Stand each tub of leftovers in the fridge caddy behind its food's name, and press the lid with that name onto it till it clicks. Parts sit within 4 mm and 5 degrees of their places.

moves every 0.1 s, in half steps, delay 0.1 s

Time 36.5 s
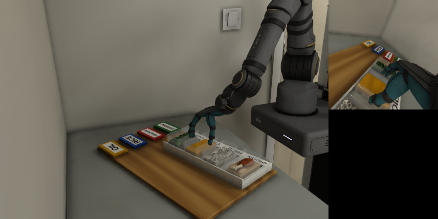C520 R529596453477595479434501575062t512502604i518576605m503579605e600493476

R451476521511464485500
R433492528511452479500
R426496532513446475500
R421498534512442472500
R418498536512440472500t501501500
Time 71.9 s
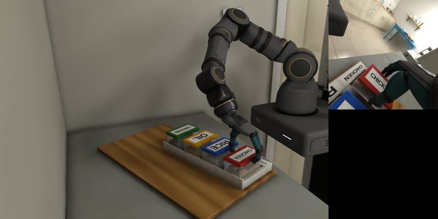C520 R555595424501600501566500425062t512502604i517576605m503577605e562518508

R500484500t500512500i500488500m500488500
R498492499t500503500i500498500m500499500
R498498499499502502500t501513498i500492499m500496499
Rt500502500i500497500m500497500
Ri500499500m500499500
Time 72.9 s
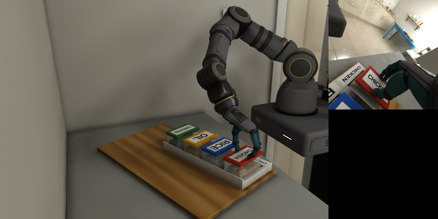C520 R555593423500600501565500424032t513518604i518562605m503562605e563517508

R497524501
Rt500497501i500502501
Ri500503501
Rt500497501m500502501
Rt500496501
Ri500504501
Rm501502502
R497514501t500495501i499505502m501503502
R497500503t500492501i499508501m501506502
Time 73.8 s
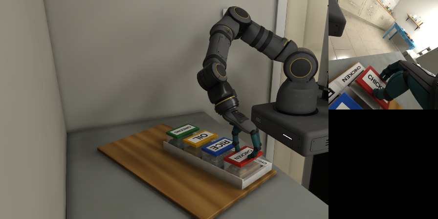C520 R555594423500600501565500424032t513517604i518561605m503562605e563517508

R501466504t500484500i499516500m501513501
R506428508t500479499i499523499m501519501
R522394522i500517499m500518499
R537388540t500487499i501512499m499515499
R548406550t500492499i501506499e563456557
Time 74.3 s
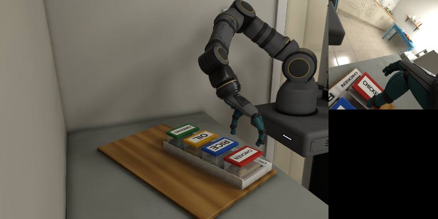C520 R557581426500600501565500424076t513495604i517585605m504583606e567512511

R550432553e557470555
R535462539
R519484524
R508496509
hold
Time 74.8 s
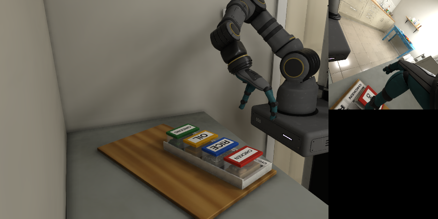C520 R565569434500600501565501424080t513489603i518588605m503589605e578506521

hold
hold
hold
hold
hold
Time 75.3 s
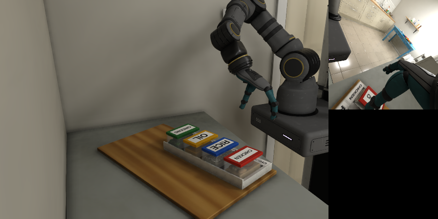C520 R565569434500600501565500424080t513489603i518587605m503589605e578506521

hold
hold
hold
hold
hold
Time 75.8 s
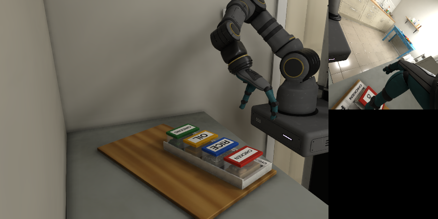C520 R565569434500600501565500424080t513489603i518587605m503589605e578506521

done
